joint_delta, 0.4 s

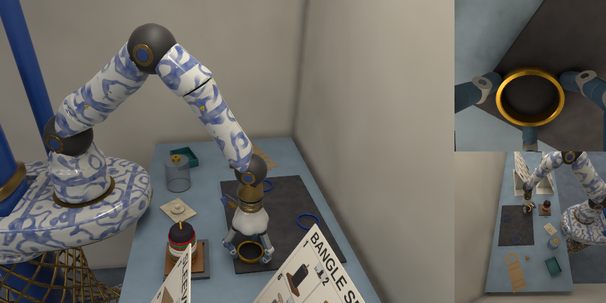R joints 20 44 1 105 -1 31 -28, 498 -151 22, 1 0 -100, 99 17 1, 67, tips 0 -41 146, 36 21 146, -36 21 147. Torso joints 532. Base. Camera 395 -754 673, 7 86 -50, 100 -9 -2

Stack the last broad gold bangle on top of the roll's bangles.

R502442501535502499502485t500506499i492495499m507496498 B500500500
